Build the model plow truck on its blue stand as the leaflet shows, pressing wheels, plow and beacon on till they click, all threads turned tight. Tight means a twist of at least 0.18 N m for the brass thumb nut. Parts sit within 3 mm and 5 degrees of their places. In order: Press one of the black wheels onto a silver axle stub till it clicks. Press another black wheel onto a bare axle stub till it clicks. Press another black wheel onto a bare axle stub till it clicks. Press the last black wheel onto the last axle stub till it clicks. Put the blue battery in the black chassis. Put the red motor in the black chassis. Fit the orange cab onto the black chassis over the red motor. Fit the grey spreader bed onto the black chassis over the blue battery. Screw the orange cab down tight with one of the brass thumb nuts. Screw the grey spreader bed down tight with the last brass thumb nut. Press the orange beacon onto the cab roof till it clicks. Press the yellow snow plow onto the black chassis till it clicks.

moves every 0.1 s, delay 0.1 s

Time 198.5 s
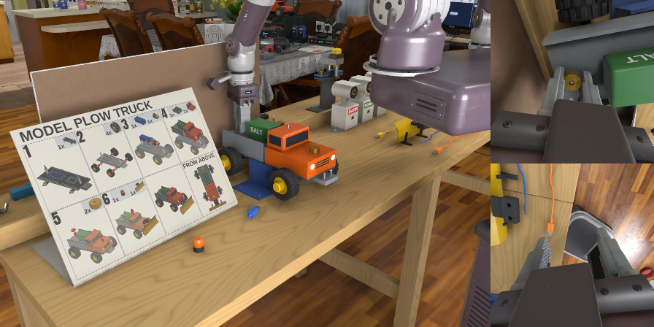C524 R665596566500600500591500458065e663473543 L498608542501600499539499408023e526499506

hold
hold
hold
L501497499500500500500
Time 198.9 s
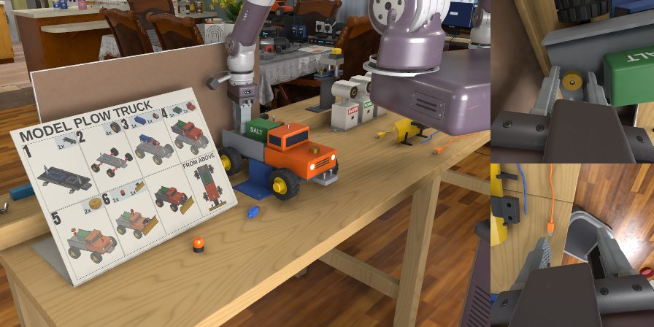C524 R665596566500600500591500458065e663473543 L498608543501600499537499407034e526499506

L500485499500499500500
L500471497500497500500
L498460488500491500500
L496454479500486500500
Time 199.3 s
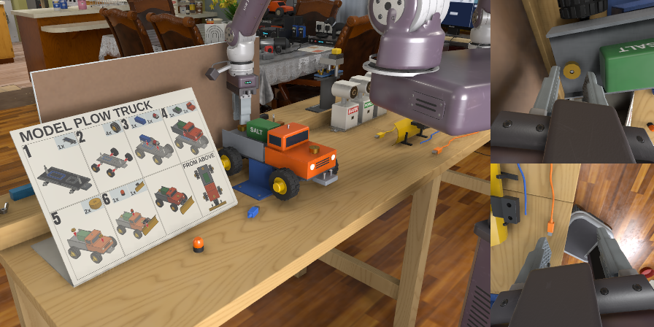C524 R665596566500600500591500458065e663473543 L498599542500600499541499409034e527494505

L494453472500484500500
L493455468500483500500
L492462461499483500500
L491469455499483500500
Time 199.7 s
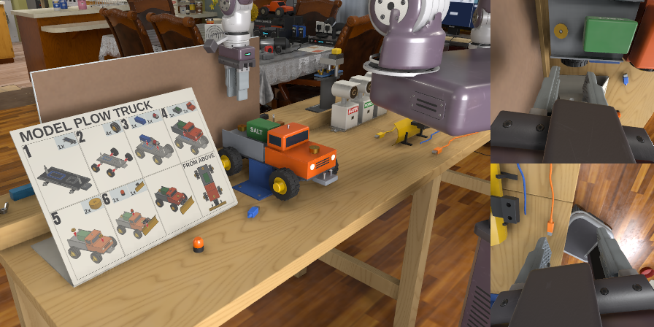C524 R665596566500600500591500458065e663473543 L494578527500600500564500423034e530473491

L489476451499483499500
L488483448499483499500
L488489446499483500500
L488493445499484500500
